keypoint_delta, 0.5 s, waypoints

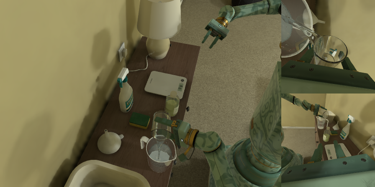R 329 738 916, -57 32 -75, -81 -38 45, 36. L 60 782 456, -85 21 49, -19 -98 10, 76. Camera 998, -2 78 63, 100 2 0

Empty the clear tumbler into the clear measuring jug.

R500501500501499499501499499 L498500490493500479500478520
